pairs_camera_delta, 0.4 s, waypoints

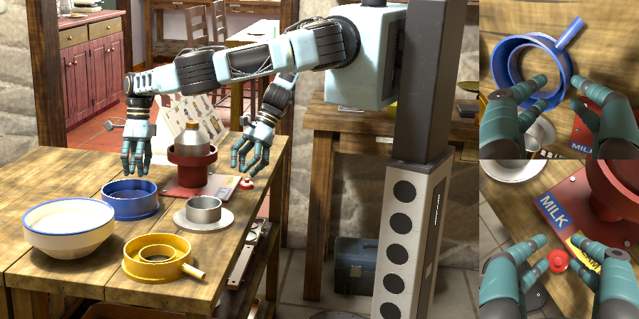R 12 23 1670, -42 90 -6, -67 -26 69, 28, tips 18 -23 131, 19 22 131, -19 22 131, -19 -22 131. L -271 28 1574, -5 100 7, 11 -7 99, 29, tips 19 22 131, 19 -23 131, -19 -23 131, -19 23 131. Base. Camera 631, 2 -94 -33

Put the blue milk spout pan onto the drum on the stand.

R: position x=-1 y=+0 z=-2 rotation rx=-0.2 ry=-0.5 rz=-0.1 grip=+1 thumb thumb_x=+0 thumb_y=+0 thumb_z=+0 index index_x=+0 index_y=+0 index_z=+0 middle middle_x=+0 middle_y=+0 middle_z=+0 ring ring_x=+0 ring_y=+0 ring_z=+0 | L: position x=+0 y=+0 z=+0 rotation rx=+0.4 ry=+0.3 rz=+0.3 grip=-1 thumb thumb_x=+0 thumb_y=+1 thumb_z=+0 index index_x=+0 index_y=-1 index_z=+0 middle middle_x=+0 middle_y=-1 middle_z=+0 ring ring_x=+0 ring_y=+1 ring_z=+0 | base forward=+0 left=+0 turn_left=+0.0
